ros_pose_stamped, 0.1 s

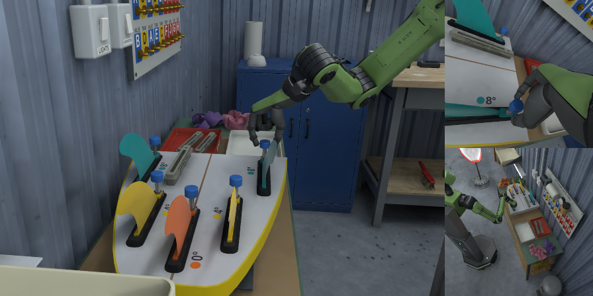R 443 -432 157, 0 0 -100, 20 -98 0, 16, tips 10 25 124, 20 68 126, 7 44 66, -10 42 59. Base. Camera 1127 136 485, -64 -67 -36, -73 69 1
pose: {position: {x: 0.4430, y: -0.4319, z: 0.1573}, orientation: {x: 0.995, y: 0.098, z: 0.001, w: 0.002}}
gripper: {position: 0.0160}
thumb: {thumb_x: 0.0102, thumb_y: 0.0246, thumb_z: 0.1243}
index: {index_x: 0.0202, index_y: 0.0678, index_z: 0.1256}
middle: {middle_x: 0.0065, middle_y: 0.0435, middle_z: 0.0662}
ring: {ring_x: -0.0099, ring_y: 0.0416, ring_z: 0.0585}
base: {forward: 0.0000, left: 0.0000, turn_left: 0.000}

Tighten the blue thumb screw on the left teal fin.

pose: {position: {x: 0.4428, y: -0.4319, z: 0.1571}, orientation: {x: 0.995, y: 0.098, z: 0.001, w: 0.001}}
gripper: {position: 0.0056}
thumb: {thumb_x: -0.0016, thumb_y: 0.0323, thumb_z: 0.1243}
index: {index_x: 0.0318, index_y: 0.0602, index_z: 0.1256}
middle: {middle_x: 0.0066, middle_y: 0.0435, middle_z: 0.0673}
ring: {ring_x: -0.0100, ring_y: 0.0419, ring_z: 0.0599}
